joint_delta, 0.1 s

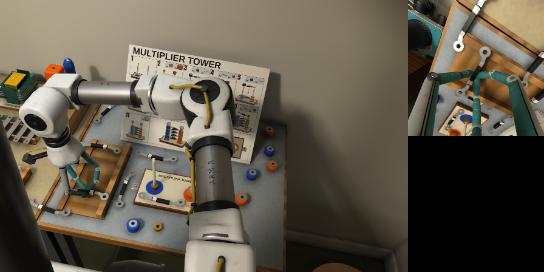R joints 105 -7 -104 83 -81 86 -92, 413 176 33, 0 -16 -99, 100 0 0, 6, tips 0 -13 199, 5 5 199, -5 5 198. Torso joints 267. Base. Camera -75 -163 870, 67 5 -74, 17 -98 9

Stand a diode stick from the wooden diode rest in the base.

R533529522515531528483504t500518493i483486492m517487492 T502
